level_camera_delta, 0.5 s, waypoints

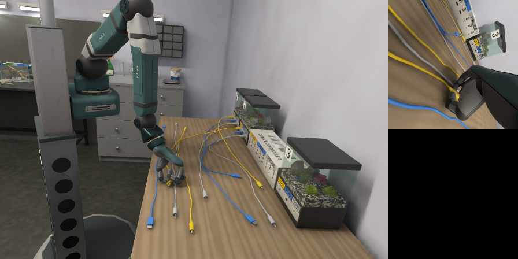R -48 493 746, -7 92 -38, 98 0 -20, 0, tips 18 38 105, 18 58 107, 7 44 67. Base. Camera 491, 3 35 94, 100 -8 0

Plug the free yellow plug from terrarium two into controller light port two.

R521464523498484508500t501513492i503485491m500500494 B500500500
